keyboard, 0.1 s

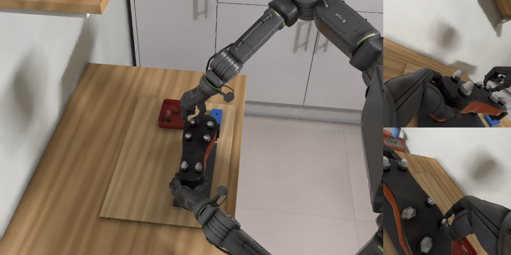R 2 968 1062, 2 100 0, -99 2 -15, 5, tips 11 27 104, 14 52 105, 6 37 54, -8 34 49, -18 34 44. L -1 1011 882, 14 26 96, 99 0 -15, 59, tips 13 -5 105, 17 -77 106, 3 -76 105, -10 -75 102, -23 -73 92. Base. Camera 1118, 0 68 73, 100 0 0

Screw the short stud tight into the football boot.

R> e12 x5 ring 0 1 -1 L> x15
